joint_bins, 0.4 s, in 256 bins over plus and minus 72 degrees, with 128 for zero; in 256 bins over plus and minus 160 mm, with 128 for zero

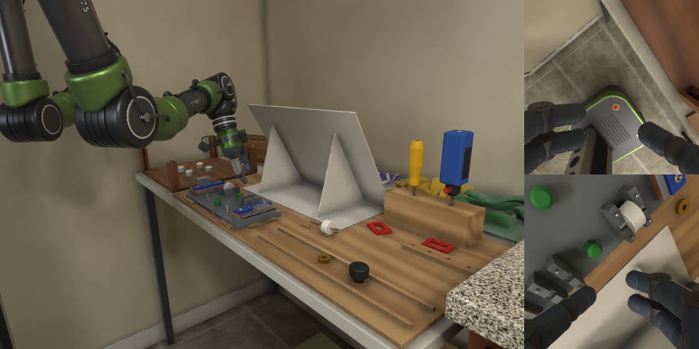R joints -34 13 87 -18 -110 -22, 527 33 101, 42 21 -88, 47 78 41, 26, tips 0 -22 146, 12 21 147, -12 21 146. L joints 52 -8 121 43 -110 103, 326 423 159, 0 0 -100, 75 -66 0, 40, tips 0 29 129, 12 -28 131, -12 -28 131. Torso joints 739. Base. Camera 44 -775 366, 54 80 -28, 82 -57 -5

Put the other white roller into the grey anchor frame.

146 123 134 156 125 166 53 128 128 128 128 128 128 128 128 128 128 128 128 128 128 128 80 128 128 128 128 128 128 128 128 128 128 128 128 128
